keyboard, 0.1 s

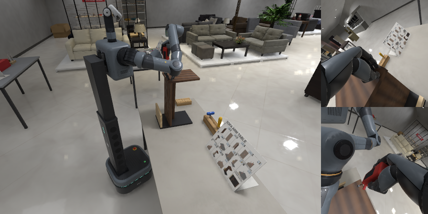R 42 405 1419, -1 100 0, -73 -1 68, 35, tips 17 21 123, 26 73 124, 6 74 124, -14 66 121. L 71 561 1264, 12 99 -3, -94 12 31, 10, tips 16 -33 123, 25 -60 124, 6 -60 125, -14 -61 120. Base. Camera 1799, -1 56 83, 100 1 0

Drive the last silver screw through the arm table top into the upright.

R> x15 L> z11
